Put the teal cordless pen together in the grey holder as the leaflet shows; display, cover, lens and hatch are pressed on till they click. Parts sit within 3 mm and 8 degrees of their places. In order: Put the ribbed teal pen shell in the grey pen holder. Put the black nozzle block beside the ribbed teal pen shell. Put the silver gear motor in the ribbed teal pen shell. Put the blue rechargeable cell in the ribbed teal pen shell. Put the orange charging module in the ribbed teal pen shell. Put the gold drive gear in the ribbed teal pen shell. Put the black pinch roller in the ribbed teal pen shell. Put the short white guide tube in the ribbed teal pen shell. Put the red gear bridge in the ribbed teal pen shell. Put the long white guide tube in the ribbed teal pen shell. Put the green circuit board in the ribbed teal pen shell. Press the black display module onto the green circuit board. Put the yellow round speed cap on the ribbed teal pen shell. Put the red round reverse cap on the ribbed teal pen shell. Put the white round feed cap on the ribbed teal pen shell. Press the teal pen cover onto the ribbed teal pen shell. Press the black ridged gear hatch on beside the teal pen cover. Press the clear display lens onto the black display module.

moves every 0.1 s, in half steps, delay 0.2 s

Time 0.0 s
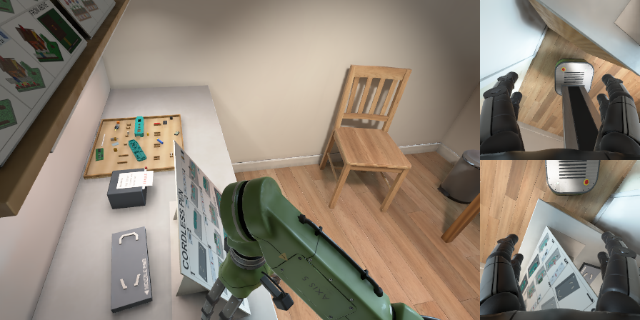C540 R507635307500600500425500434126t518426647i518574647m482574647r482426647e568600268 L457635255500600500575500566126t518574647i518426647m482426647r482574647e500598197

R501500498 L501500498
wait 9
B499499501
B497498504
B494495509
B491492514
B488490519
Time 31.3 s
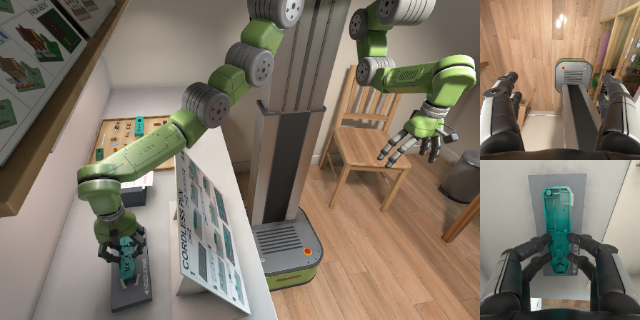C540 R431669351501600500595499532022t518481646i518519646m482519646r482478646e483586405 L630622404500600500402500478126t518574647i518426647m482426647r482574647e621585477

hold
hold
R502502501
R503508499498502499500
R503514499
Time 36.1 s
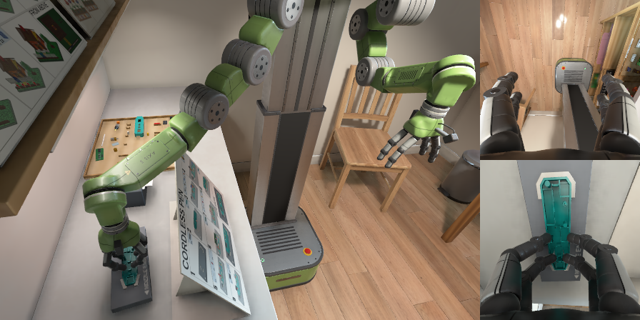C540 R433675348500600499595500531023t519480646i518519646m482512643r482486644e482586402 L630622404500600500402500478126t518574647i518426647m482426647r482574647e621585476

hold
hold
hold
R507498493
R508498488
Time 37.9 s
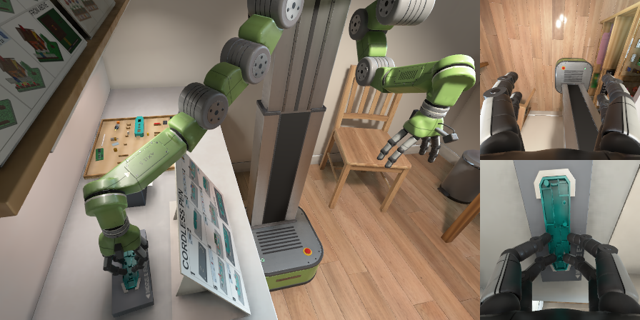C540 R434676346501600497595500530023t519480646i518519646m482512643r482486644e481585401 L630622405500600500402500478126t518574647i518426647m482426647r482574647e621585476

hold
R507502497
R507496497
R507492497
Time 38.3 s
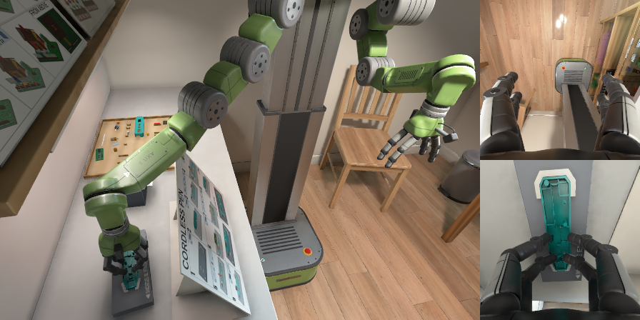C540 R434676346501600497595500530023t519480646i518519646m482512643r482486644e481584400 L630622405500600500402500478126t518574647i518426647m482426647r482574647e621585476

R506490499
R506492499
hold
hold
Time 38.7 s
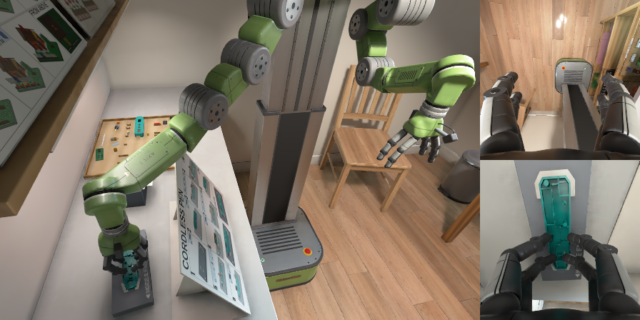C540 R434675346501600497595500530023t519480646i518519646m482512643r482486644e482585402 L630622404500600500402500478126t518574647i518426647m482426647r482574647e621585476

R504498498
hold
hold
R506500495496500499500
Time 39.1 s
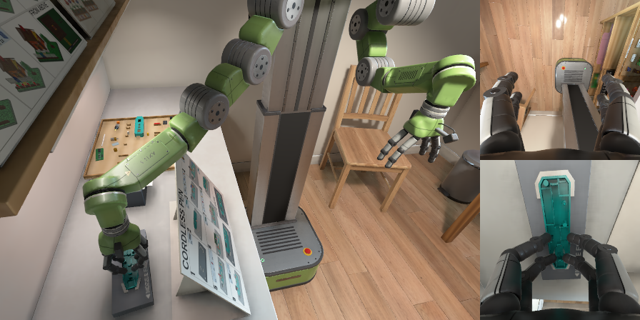C540 R434675346501600497595500530023t519480646i518519646m482512643r482486644e482585402 L630622404500600500402500478126t518574647i518426647m482426647r482574647e621585476

R507502493494500498500i501493498m500500501
R506502492i501493498
Ri501493498
R505498496i501493498
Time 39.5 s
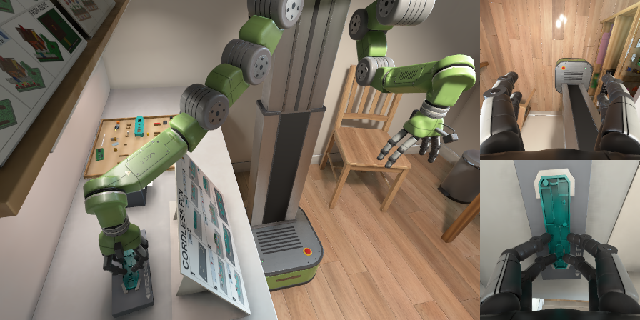C540 R434675345501600495595500530023t519480646i518519646m482512643r482486644e482586402 L630622405500600500402500478126t518574647i518426647m482426647r482574647e621585476

Ri501493498
Ri501493498
Ri501493498
Ri502493498
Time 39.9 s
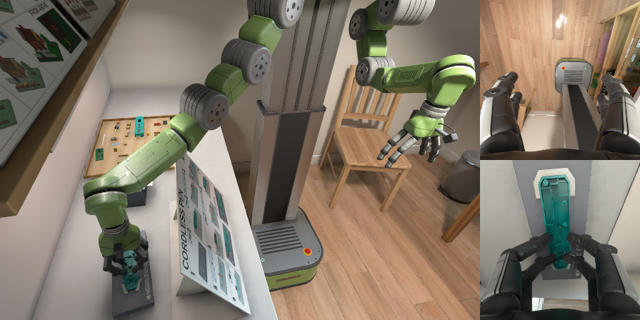C540 R434676345501600495595500530023t519480646i518519646m482512644r482486644e482586402 L630622405500600500402500478126t518574647i518426647m482426647r482574647e621585476

Ri502493498
R505498496i502493498
R505498493i502493498
R505498489i502493498
R505496486i502493497
R503498488i502492497
Ri502492497
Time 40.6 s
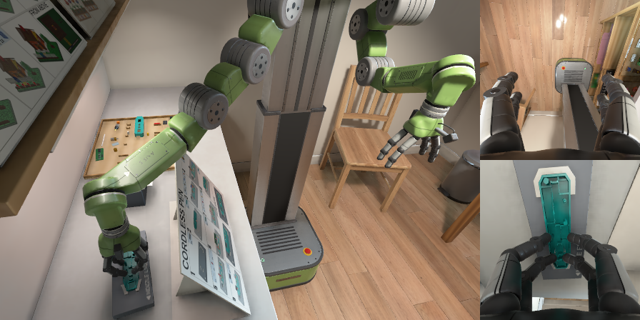C540 R434676344502600495595500530024t519480646i518519646m482512644r482486644e482585401 L630622405500600500402500478126t518574647i518426647m482426647r482574647e621585476

Rt500506499i500493498m500497499r500503500
hold
hold
hold
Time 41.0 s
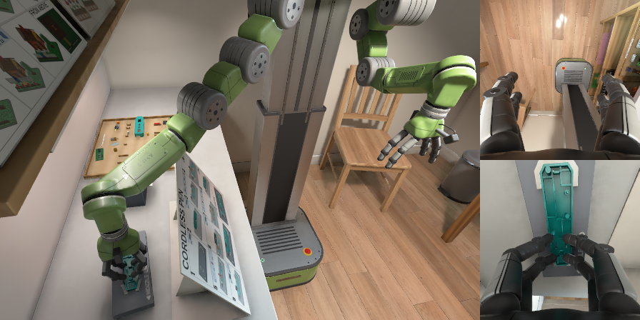C540 R434676342501600494595500531012t519483645i518511643m482511644r482488644e481583399 L630622404500600500402500478126t518574647i518426647m482426647r482574647e621585476

Ri500499500
R503496502
Rt500503499i500501501m500501500r500499500
Rt500499500i500507502m500506502r500494502
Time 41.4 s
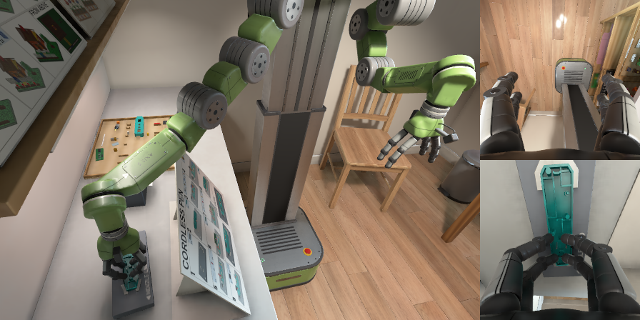C540 R434676342502600494595500531010t519483646i518509643m482510643r482489644e481584400 L630622404500600500402500478126t518574647i518426647m482426647r482574647e621585477

R502498504t500496501i500511503m500510503r500490503
Rt500495501i500511503m500511503r500490503
Rt500495501
Rr500497500
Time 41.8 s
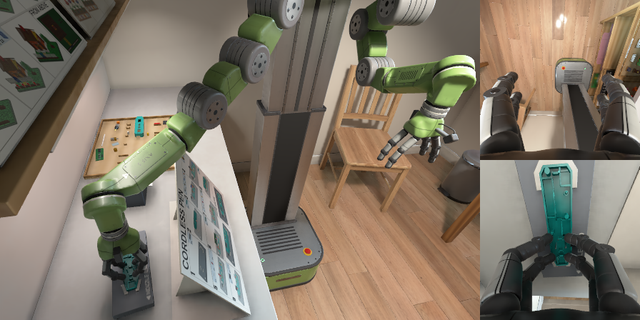C540 R435676342502600494595500531019t519481646i518516645m482517646r482483646e481583400 L630622404500600500402500478126t518574647i518426647m482426647r482574647e621585477

Rt500499500i500504501m500501500
Ri500505501
R503496502
R503492502i500505501
R501484503i500504501
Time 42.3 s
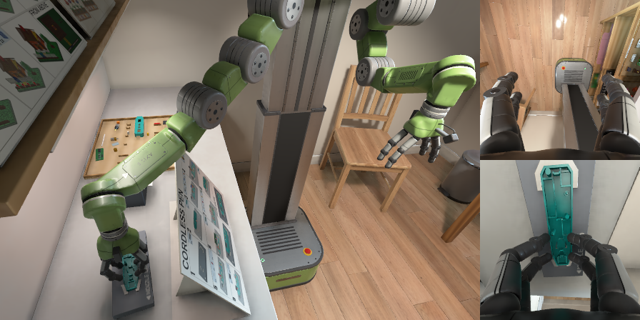C540 R434676342502600494595500530026t519478647i518519646m482522647r482478646e481583400 L630622404500600500402500478126t518574647i518426647m482426647r482574647e621585477

R499476502i500501500
R502480504i500499500
R503486502i500498499
hold
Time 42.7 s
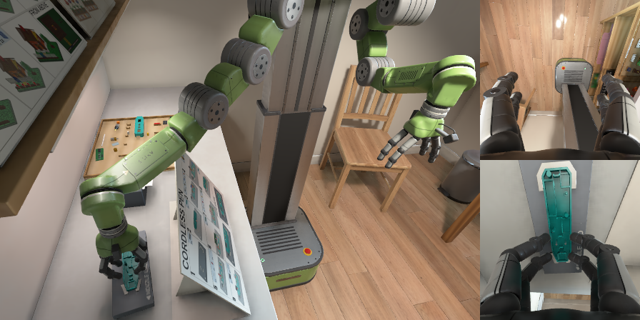C540 R434672342502600494595500530030t519478647i518524647m482521647r482478646e482584401 L630622404500600500402500478126t518574647i518426647m482426647r482574647e621585477

Ri500499500
hold
hold
R496474509t500504500i500496500m500496500r500503500
R490454522t500510500i500491500m500491500r500509500
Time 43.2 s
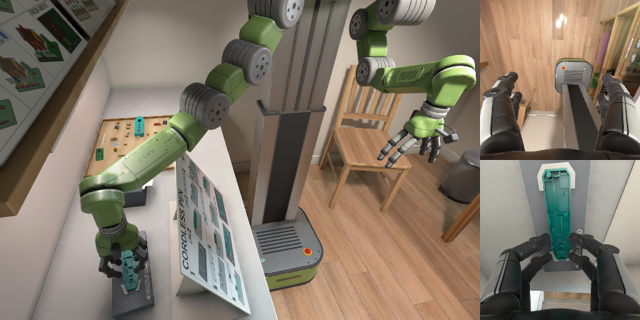C540 R435672342502600494595500530028t519478647i518522647m482521647r482478646e482584401 L630622404500600500402500478126t518574647i518426647m482426647r482574647e621585477

R476452546t500502499i500496499m500497499r500503499
R460462572502502501500t500506498i500491497m500491497r500509497
R449470589503504499500t500504500i500496500m500496500r500503500
R444476595503504499500t500503501m500497501
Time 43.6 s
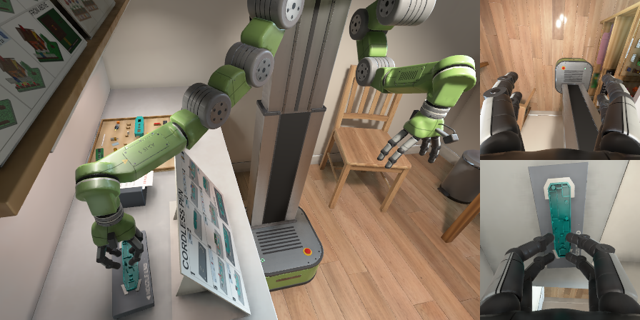C540 R432665347501600494595501530016t519485647i518516647m482516647r482484646e483586406 L630622404500600500402500478126t518574647i518426647m482426647r482574647e621585477

R442478599503504499500t500503501i500498502m500499502r500501502
R442480599504504501500t500501500i500498500m500499500r500501500
R443480597t500505498i500492497m500493497r500507497
R443480597502504501500t500501499i500498499m500498499r500501499
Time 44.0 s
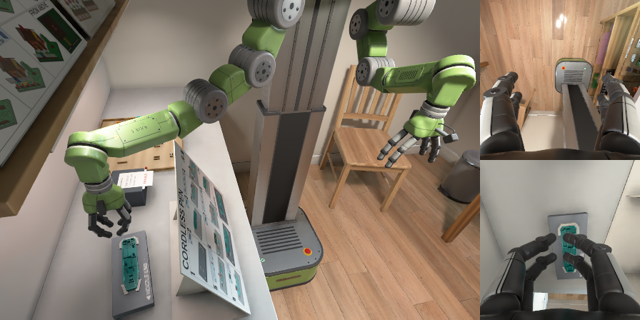C540 R420660366501600495596500528009t519488647i518512647m482512647r482487646e480588415 L630622404500600500402500478126t518574647i518426647m482426647r482574647e621585476

R443480597503504499500t500500501i500501501m500500501r500501501
R445480598504504501500m500503502
R443478597t500499501i500502501m500502501
R443480597503504502500
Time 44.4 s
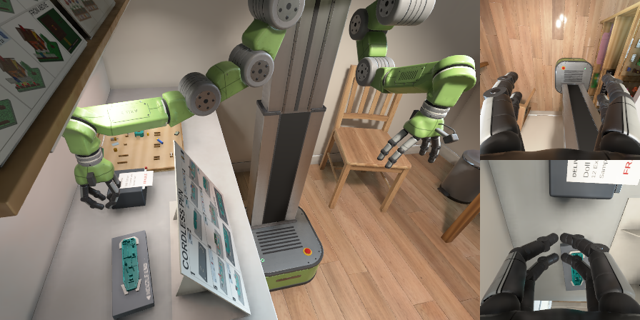C540 R408656386501600497597500525003t519490646i518509646m482509646r482490645e475587424 L630622404500600500402500478126t518574647i518426647m482426647r482574647e621585476

R447480592
R451482585503504499500
R458484575
R462484566502502501500
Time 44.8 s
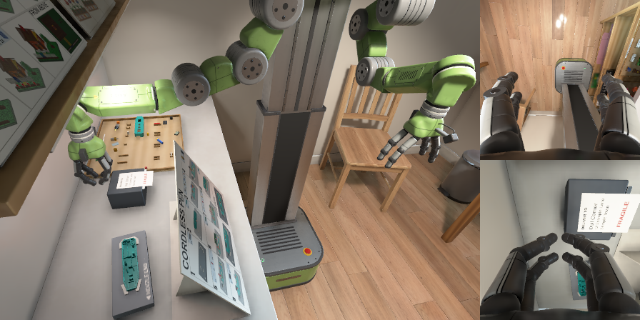C540 R395652406500600498597500523006t519489647i518511647m482511647r482489647e469583431 L630622404500600500402500478126t518574647i518426647m482426647r482574647e621585476

R468486553503502502500
R476490542
R487492525
hold
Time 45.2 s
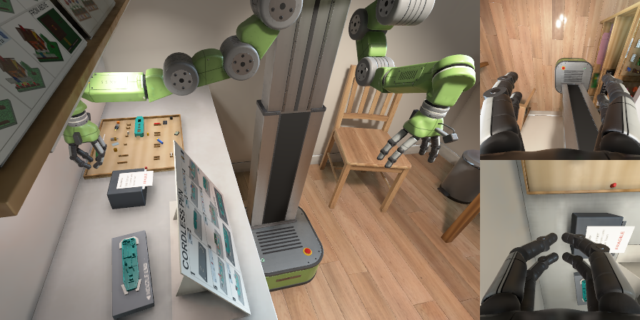C540 R387649420500600500598500521006t519489647i518511647m482511647r482489647e462578436 L630622405500600500402500478126t518574647i518426647m482426647r482574647e621585476

hold
hold
hold
hold
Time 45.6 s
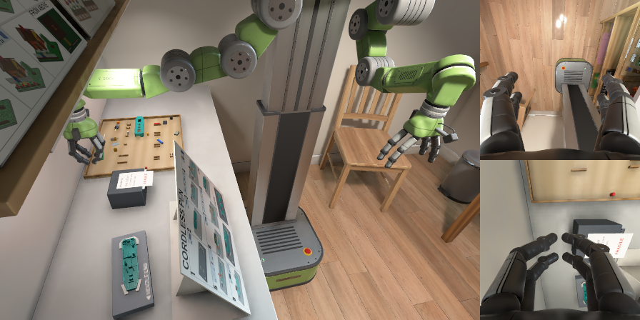C540 R385648424500600500598500521006t519489647i518511647m482511647r482489647e460577437 L630622405500600500402500478126t518574647i518426647m482426647r482574647e621585476

R501498498
hold
hold
hold
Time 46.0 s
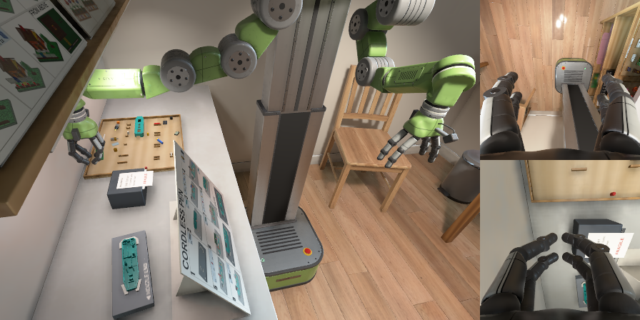C540 R385648423500600500598500521006t519489647i518511647m482511647r482489647e460577437 L630622404500600500402500478126t518574647i518426647m482426647r482574647e621585476

B498500500
B492500500
B484500500
B475500500
R500498510 B466499500
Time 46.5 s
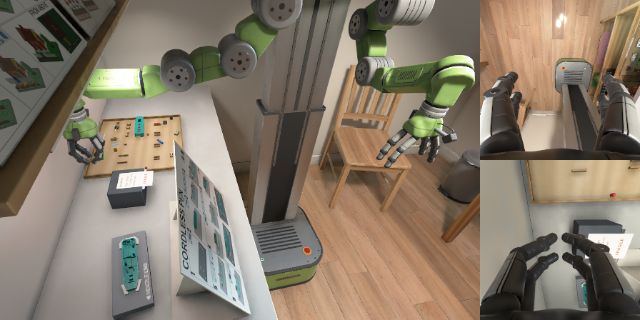C540 R384648424500600501598500521006t519489647i518511647m482511647r482489647e460577438 L630623405500600500402500478126t518574647i518426647m482426647r482574647e621585478

B458499500
B451499500
B446500501
B441500501
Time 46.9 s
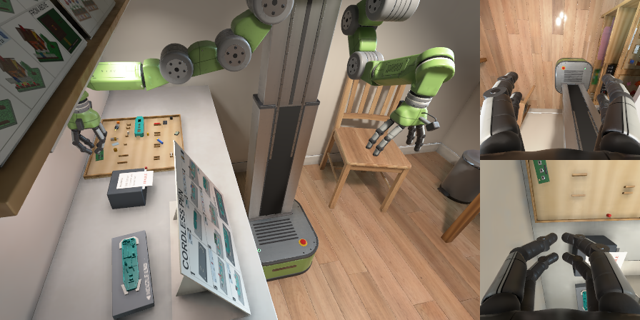C540 R381648440500600500598500521006t519489647i518511647m482511647r482489647e457577452 L626622421500600500402500478126t518574647i518426647m482426647r482574647e617585491

B438499500
B436499500
B435499500
B435500500
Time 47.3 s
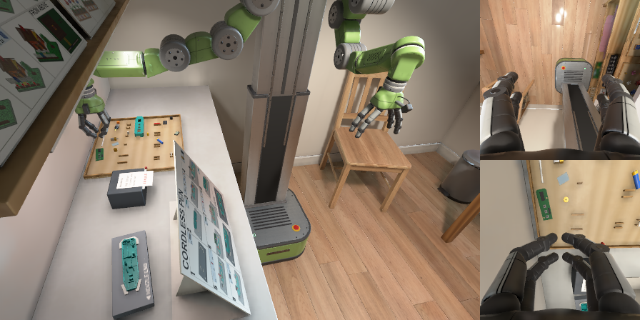C540 R376648461500600500598500521006t519489647i518511647m482511647r482489647e451577475 L621623443500600500402500478126t518574647i518426647m482426647r482574647e612585515

B437499500
B440499500
B444499500
B449500500
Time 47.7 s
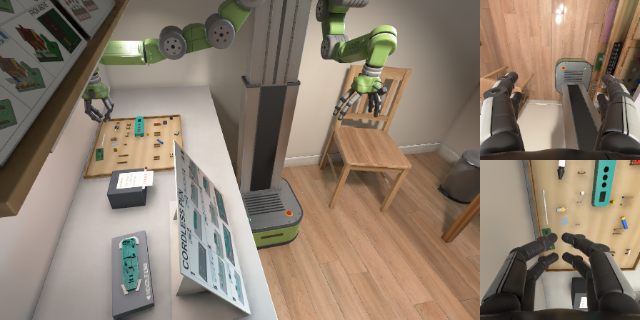C540 R368648491500600500598500521006t519489647i518511647m482511647r482489647e445577502 L614622473500600500402500478126t518574647i518426647m482426647r482574647e606585541

B455500500
B462500500
B471499500
B479499500
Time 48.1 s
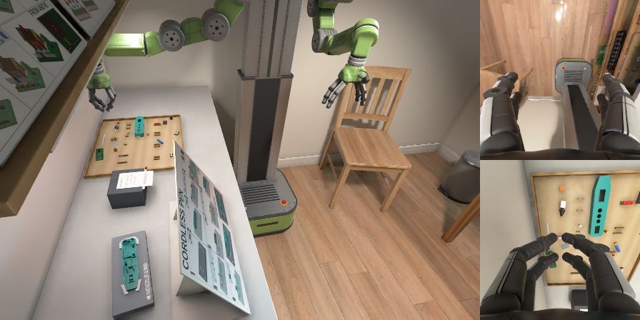C540 R364648512500600500598500521006t519489647i518511647m482511647r482489647e440577523 L609622494500600500402500478126t518574647i518426647m482426647r482574647e600585563

B488500500
hold
hold
B500500500
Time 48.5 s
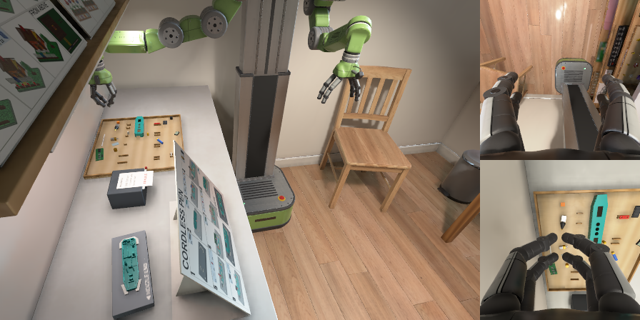C540 R362649519500600500598500521006t519489647i518511647m482511647r482489647e437577533 L607622501500600500402500478126t518574647i518426647m482426647r482574647e598586572

R503504499e497506501 L503508499e499506502
R501518506e497518501 L499518504e500520500
R501534506e497534501 L498534506e500536500
R501548503e498544499 L501546503e500548500
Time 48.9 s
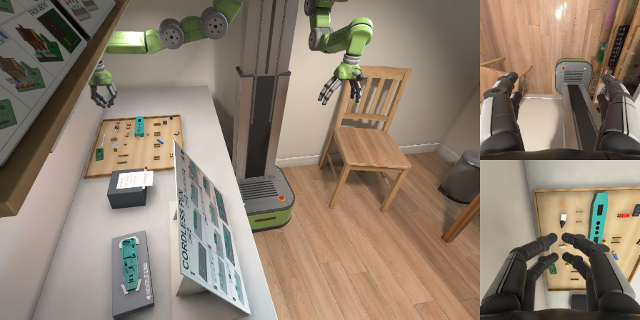C540 R362649518500600500598500521006t519489647i518511647m482511647r482489647e437578533 L607624500500600500402500478126t518574647i518426647m482426647r482574647e598586572

R503556499e498548499 L503556499e500554500
R503550499e498548499 L504554498e500550500
R503546499e498546499 L503550499e499548502
R502542501e498544499 L503544502e500546500
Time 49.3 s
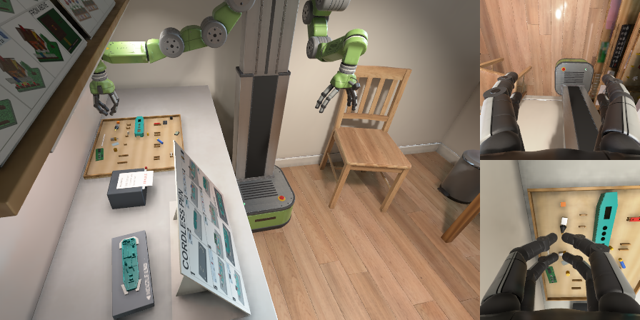C540 R362660519500600500598500521006t519489647i518511647m482511647r482489647e437586533 L607634500500600500402500478126t518574647i518426647m482426647r482574647e598595572

R503542502e500544500 L502542504e500544500
R502534501e500542500 L501536503e500538500
R502520501e500532500 L502524501e500526500
hold
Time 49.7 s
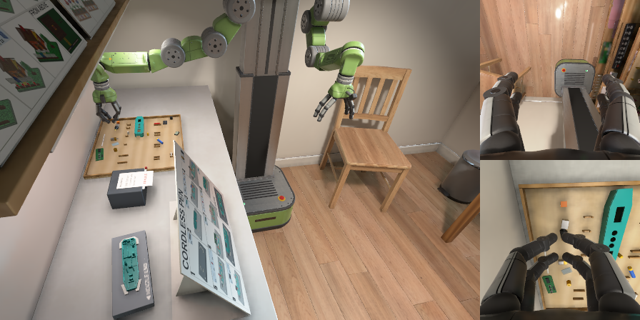C540 R362669518500600500598500521006t519489647i518511647m482511647r482489647e437596533 L607642500500600500402500478126t518574647i518426647m482426647r482574647e598605573

hold
hold
L502500501
hold
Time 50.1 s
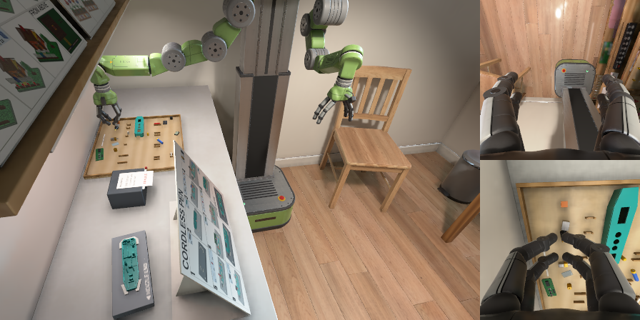C540 R362671518500600500598500521006t519489647i518511647m482511647r482489647e438600533 L607645500500600500402500478126t518574647i518426647m482426647r482574647e598608572

R502500508
R504502522
R505502525498502499500
R503500517
hold
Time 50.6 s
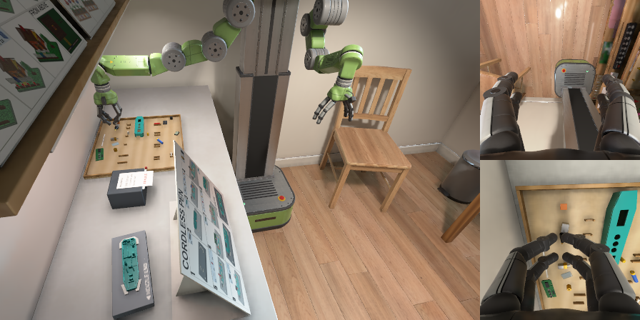C540 R362672520500600500598500521006t519489647i518511647m482511647r482489647e438601534 L607645500500600500402500478126t518574647i518426647m482426647r482574647e598608572

hold
hold
hold
R506506495502512501500
R511514488501522503500
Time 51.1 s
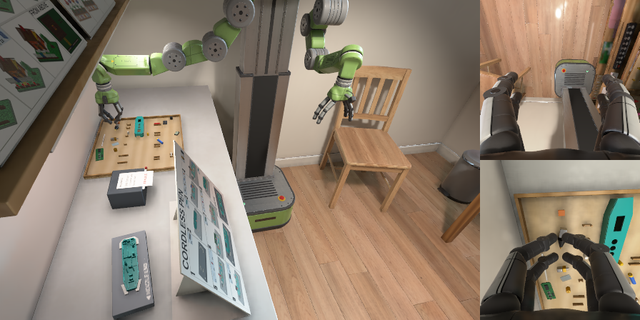C540 R362672522501600500598500520006t519489647i518511647m482511647r482489647e438601535 L607645500500600500402500478126t518574647i518426647m482426647r482574647e598608572

R510522490501524503500
R507526497500520500500
R503522499
R502516501
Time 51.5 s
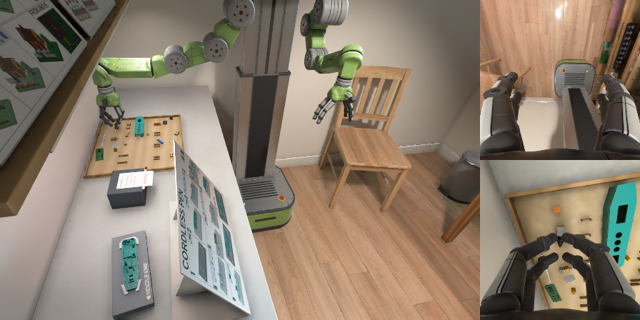C540 R363675521499600500600501508006t519489647i518511647m482511647r482489647e439603534 L607645500500600500402500478126t518574647i518426647m482426647r482574647e598608572

R502508501
hold
hold
hold
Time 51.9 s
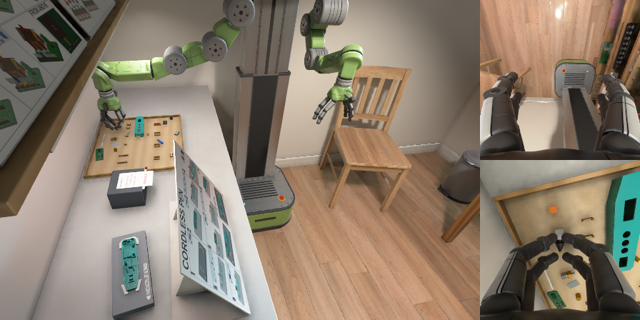C540 R363679520500600500600500503006t519489647i518511647m482511647r482489647e439604534 L607645500500600500402500478126t518574647i518426647m482426647r482574647e598608572

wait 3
R502500501
hold
R502502501i500501500
Ri500499500m500495500r500505500
hold
Ri500499500m500495500r500505500
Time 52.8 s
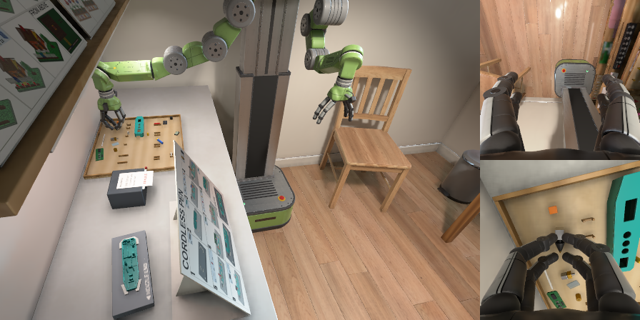C540 R363679520500600500600500504006t519489647i518511647m482511647r482489647e439604534 L607645500500600500402500478126t518574647i518426647m482426647r482574647e598609572

Rt500502499i500497499m500498499r500502499
Rt500505498i500493497m500494497r500506497
Rt500506498i500491497m500493496r500508496
hold
Rt500504498i500493497m500492496r500508496
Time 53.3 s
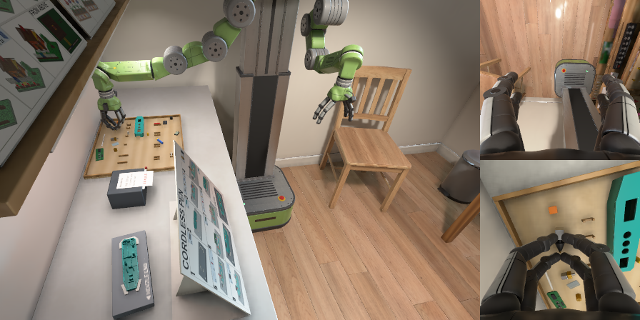C540 R363679520500600500600500503003t519491646i518510646m482507646r482494646e439604534 L607645500500600500402500478126t518574647i518426647m482426647r482574647e598609572

Rt500505498i500492497m500491496r500509496
Ri500491496m500490495r500510495
Rt500507497i500489495m500489494r500511494
R502498501 L502496501
R502486501e500490500 L502484501e500484500
R502468501e500472500 L502468501e500468500
R502450501e500458500 L502454501e500454500
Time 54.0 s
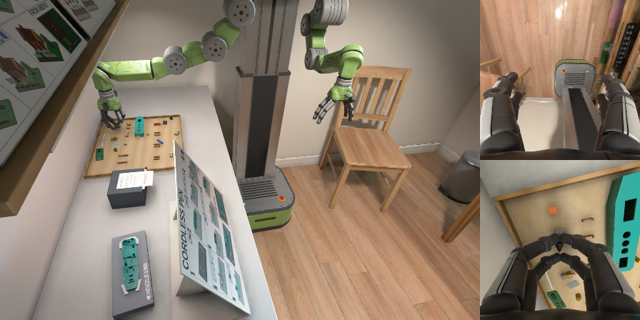C540 R364679520500600500600500504000t519493645i518507646m482506645r482495645e439604534 L607645500500600500402500478126t518574647i518426647m482426647r482574647e598608572

R503442502e500452500 L502444501e500446500
R503446502e500450500 L503448502e500450500
R502452501e498450499 L503454502e500454500
R503456499e498454499 L502456501e500456500
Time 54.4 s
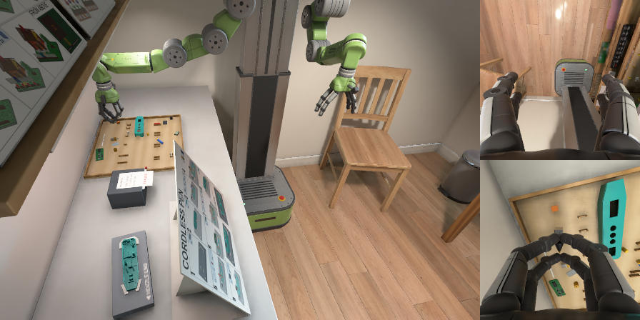C540 R363668520500600500600500503000t519493645i518507645m482506645r482495645e439597534 L607634500500600500402500478126t518574647i518426647m482426647r482574647e598599572

R503456499e498454499 L500456500e500456500
R502462501e498456499 L502464501e500462500
R502476501e498466499 L502480501e500476500
hold
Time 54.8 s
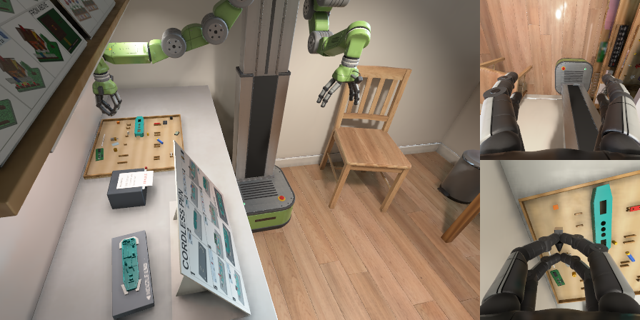C540 R363660520500600500600500504000t519492645i518507645m482506645r482495645e439587534 L607626500500600500402500478126t518574647i518426647m482426647r482574647e598590572

hold
hold
hold
hold
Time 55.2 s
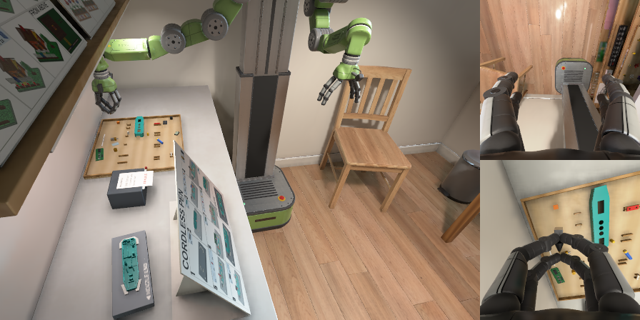C540 R363657520500600500600500504000t519492645i518507645m482506645r482495645e439583534 L607624500500600500402500478126t518574647i518426647m482426647r482574647e598587572

B502500500
B506500500
B514500500
B522500500
B529500500
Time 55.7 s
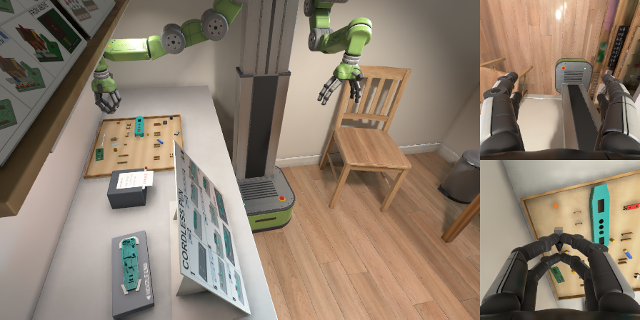C540 R364657519500600500600500504000t519492645i518507645m482506645r482495645e439583533 L607623500500600500402500478126t518574647i518426647m482426647r482574647e598587571

B536500500
B542500500
L504500498 B547500499
B552500499
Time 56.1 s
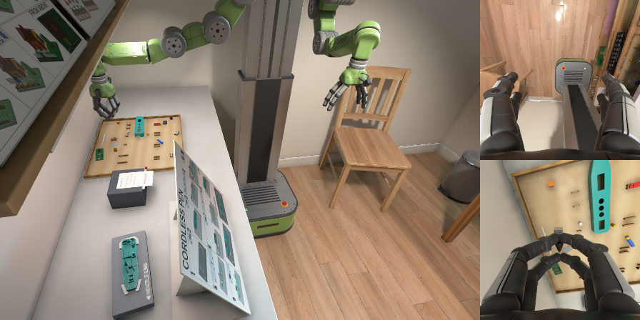C540 R366657508500600500600500504000t519492645i518507645m482506645r482495645e442583522 L610623489500600500402500478126t518574647i518426647m482426647r482574647e601587560

B557500500
B560500500
B562500500
B563501500
